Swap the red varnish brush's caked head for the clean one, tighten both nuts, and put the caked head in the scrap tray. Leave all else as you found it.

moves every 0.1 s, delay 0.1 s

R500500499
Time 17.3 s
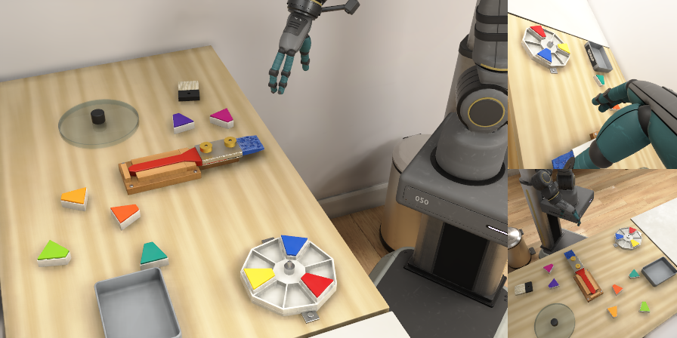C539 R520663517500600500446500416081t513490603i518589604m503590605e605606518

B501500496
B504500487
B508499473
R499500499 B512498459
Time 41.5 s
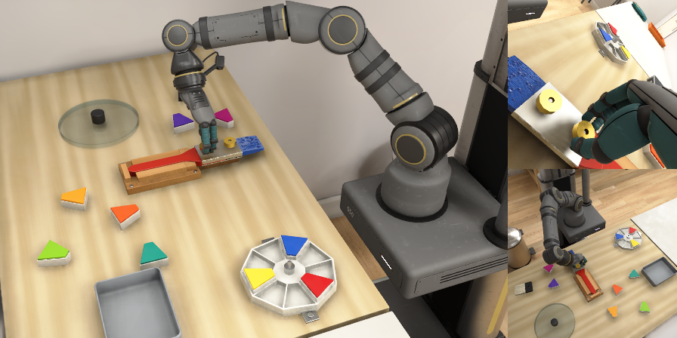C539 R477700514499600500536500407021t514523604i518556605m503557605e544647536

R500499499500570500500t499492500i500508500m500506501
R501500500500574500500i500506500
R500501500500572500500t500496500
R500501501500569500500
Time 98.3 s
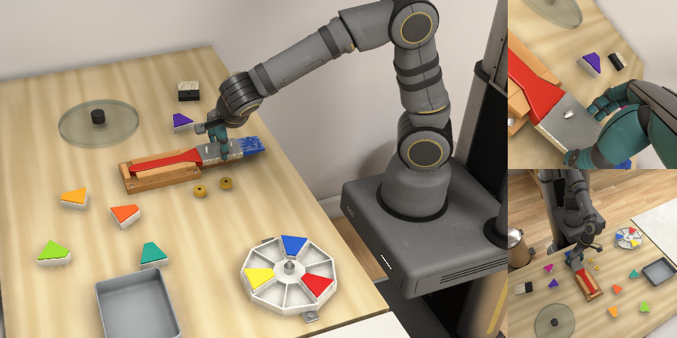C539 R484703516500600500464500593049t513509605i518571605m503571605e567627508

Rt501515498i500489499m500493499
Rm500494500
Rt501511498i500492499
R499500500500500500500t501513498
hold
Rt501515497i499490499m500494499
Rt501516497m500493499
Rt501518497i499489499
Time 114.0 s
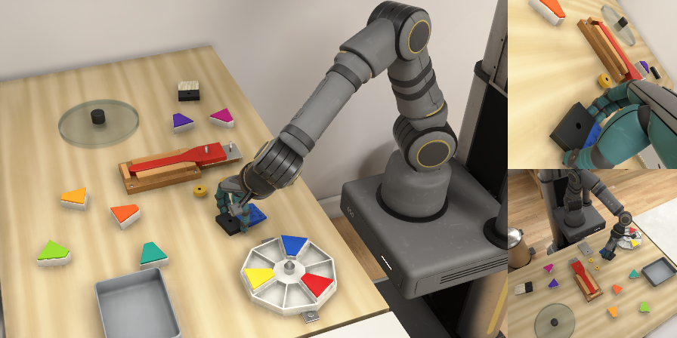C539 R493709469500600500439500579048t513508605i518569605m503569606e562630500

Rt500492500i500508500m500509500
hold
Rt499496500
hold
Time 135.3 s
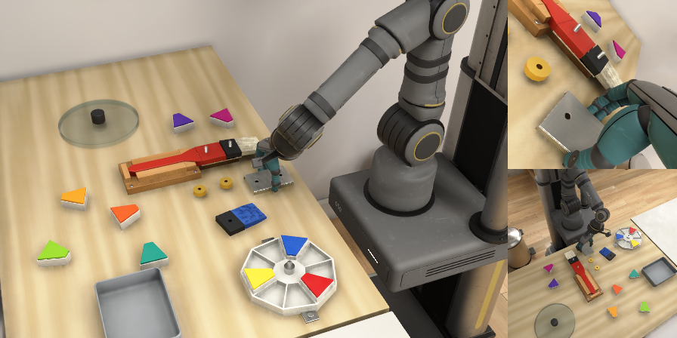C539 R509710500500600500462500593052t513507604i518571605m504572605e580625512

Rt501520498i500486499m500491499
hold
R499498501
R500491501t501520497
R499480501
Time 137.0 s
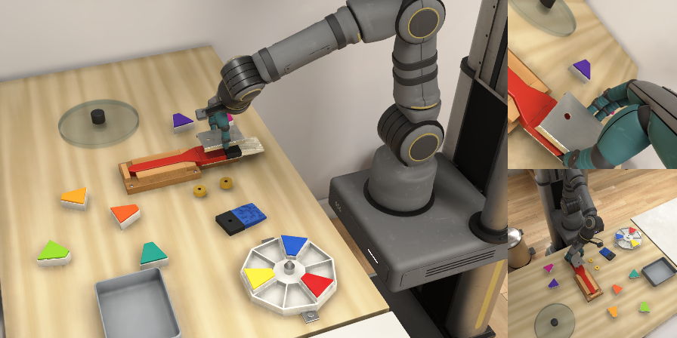C539 R484696516500600500463500593050t513508604i518570606m503570605e569626510

hold
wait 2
R499501501
R499503501
R499506502500501500500
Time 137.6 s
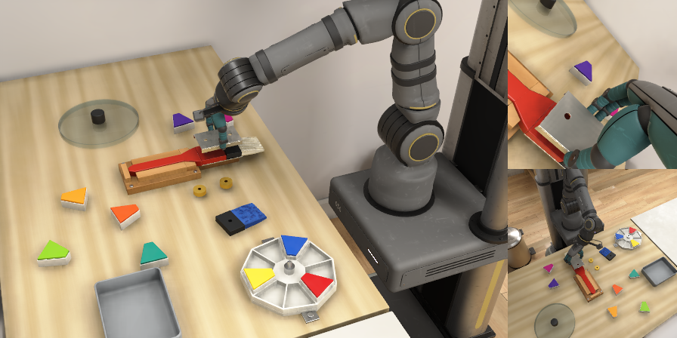C539 R483697516500600500463500593050t513508604i518570606m503570605e568626510

R499507502
R499508502
R500508501
R500507500
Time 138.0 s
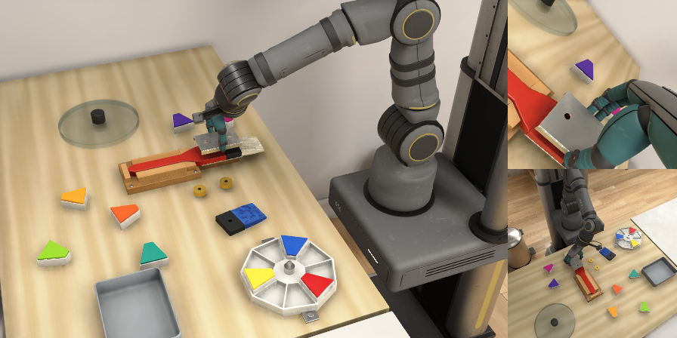C539 R483699517500600500464500593050t513508604i518570606m503570605e567626510

R500506500
R500504500
R499504500
R500505500
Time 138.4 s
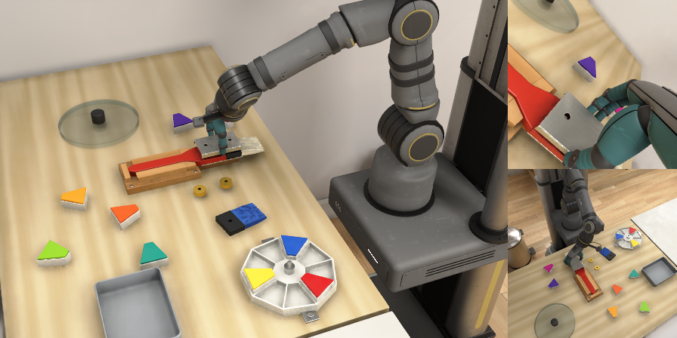C539 R483701517500600500464500593050t513508604i518570606m503570605e567626509

R499507500
R500509500
R499500500
hold
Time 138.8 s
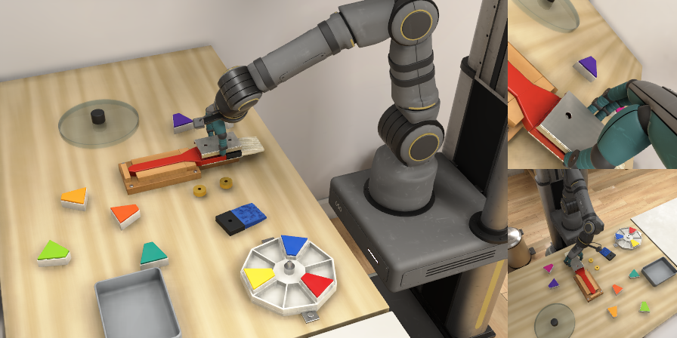C539 R483701517499600500464500593050t513508604i518570606m503570605e566626509

hold
hold
hold
hold
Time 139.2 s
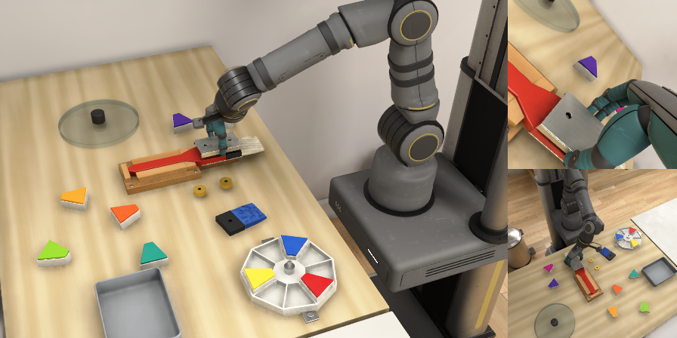C539 R483701517500600500464500593050t513507604i518570606m503570605e566626509

R500494500
R500489500
R500486500
R500487501
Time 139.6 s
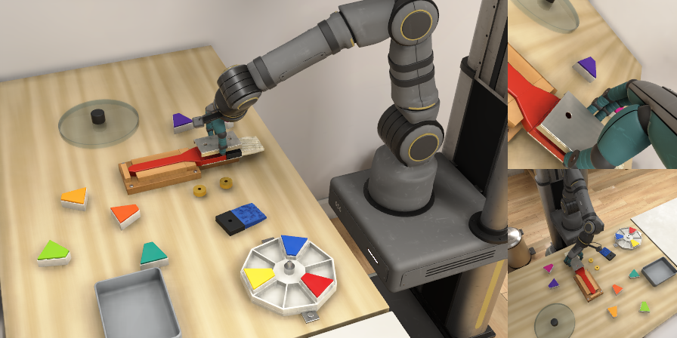C539 R483700517500600500464500593050t513507604i518570606m503570605e567626509

R500491501
hold
hold
R499499500
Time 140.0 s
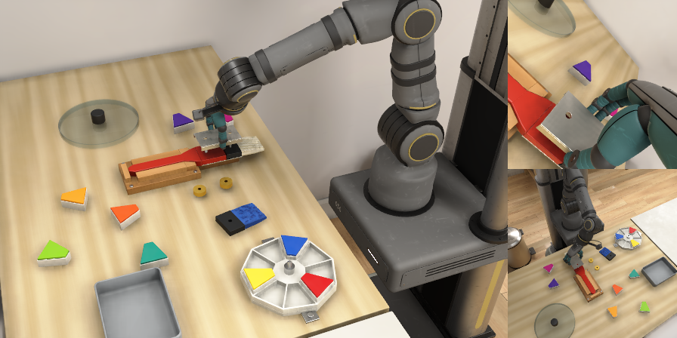C539 R483697517500600500464500593050t513507604i518570606m503570605e568626510

hold
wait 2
R500502500
R500505499500501499500
R500507499
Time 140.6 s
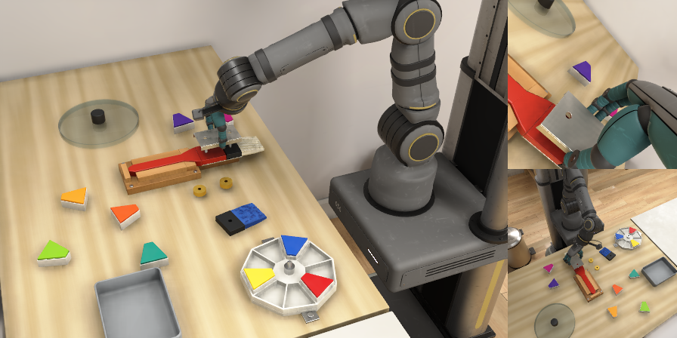C539 R483697517500600500464500593050t513507604i518570606m503570605e568626510

R500508499
R500508500
R500507500
R499506500
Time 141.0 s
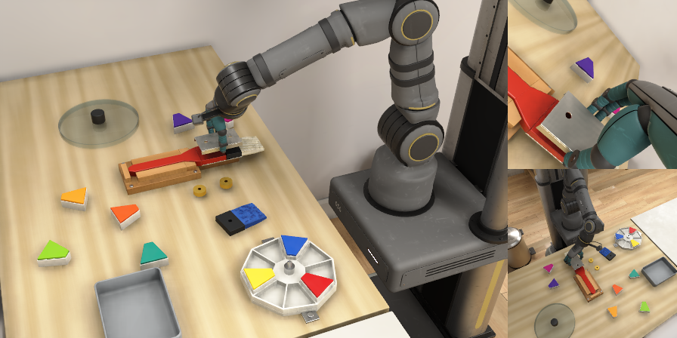C539 R483699516501600500465500594050t513507604i518570606m503570605e567626509

R499505500
R499504500
R500504500
R500505500
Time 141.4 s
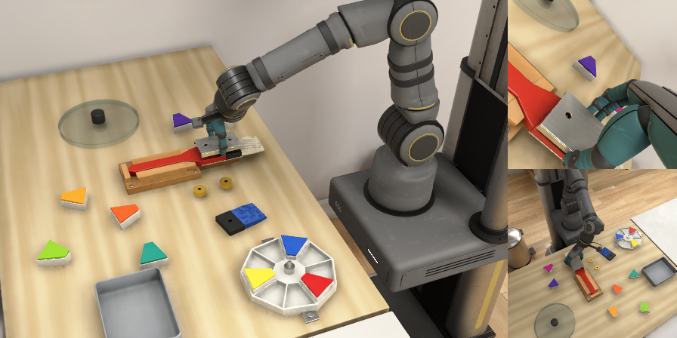C539 R483701516501600500465500594050t513507604i518570606m503570605e566626509

R500507500
R500508500
R500508500
R500508500
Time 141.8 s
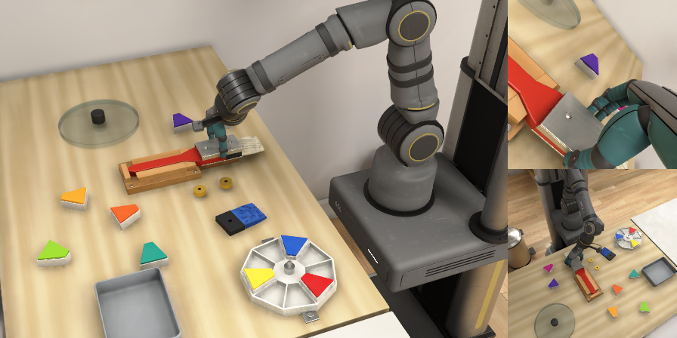C539 R483703516501600500465500594050t513507604i518570606m503570605e566626509

hold
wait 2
Rt502517499i500489499m499494499
R499501501t501506500i500496500m500498500
Rt500499500i500501500m500501500
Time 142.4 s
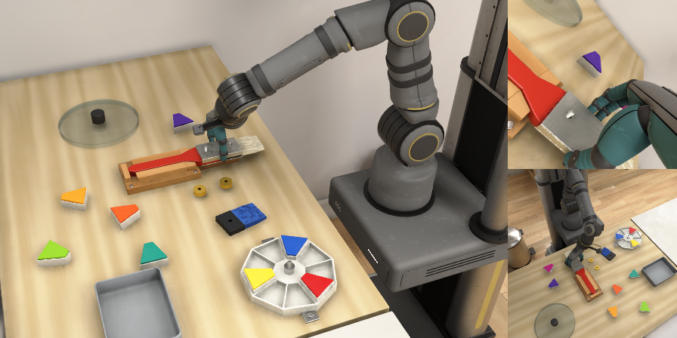C539 R483704516500600500465500594050t513507604i518570606m503570605e565626509

hold
Rt500499500i500502500m500502500
Rt500498500i500503500m500503500
Rt500495500i500506500m500505500
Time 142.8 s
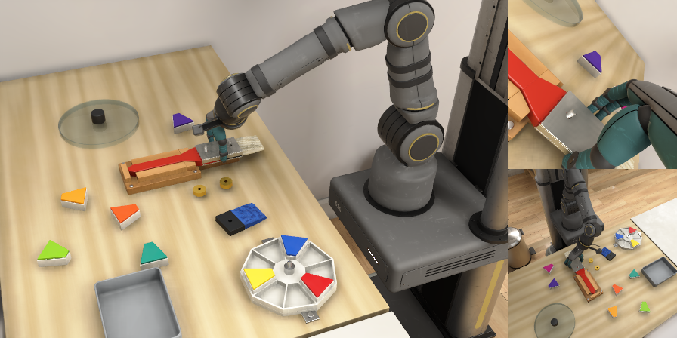C539 R483705516501600500465500594054t513505604i518571606m503572605e565626509

Rt500493500i500508500m500507500
Rt500495500
hold
R500498500
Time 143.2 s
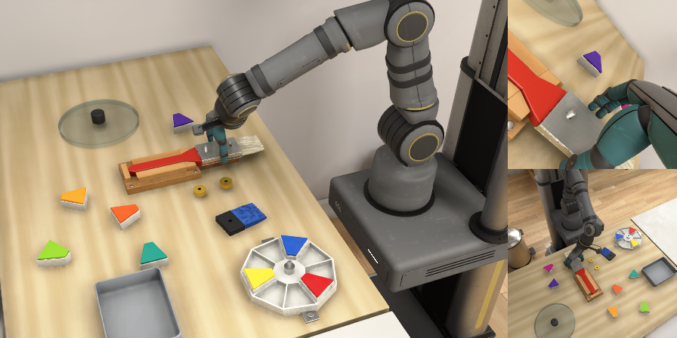C539 R483705516501600500465500594067t513499604i518579606m503578605e565626509

R499489499
R499479497500497500500t500503500i500498500m500497500
R497472491499486500500t500509500i500493500m500491500
R496471485499472500500t500513500i500489500m500488500
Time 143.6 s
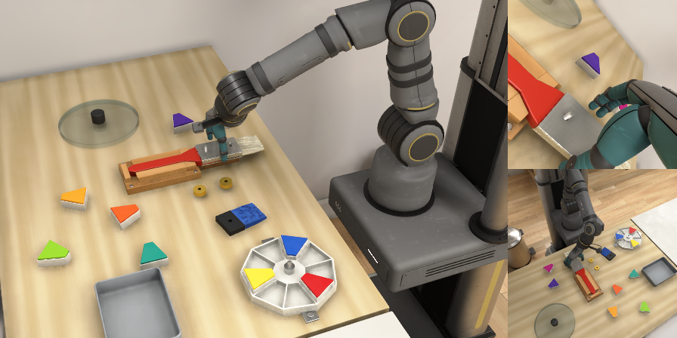C539 R483702516501600500464500593068t513499604i518579606m503579605e566626509

R494476479499461500500t500512500i500489500m500488500
R493483475500455500500t500505500i500490500m500495500
R491490472500452501500t500504500i500496500m500496500
R491495471500452501500t500503500i500497500
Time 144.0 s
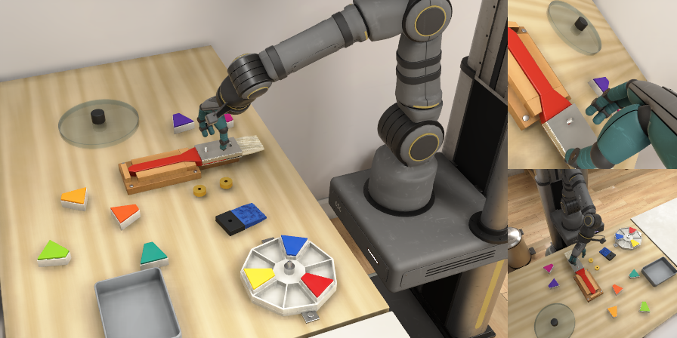C539 R482695511501600499436501576043t513511604i518567606m503566605e573625511

R491498470500451501500t500502500i500498500
R491499470500451500500t500508499i499493499m500496499
R491501470500451500500t500501500i500498500m500499500
R491503471499451500500i500501500
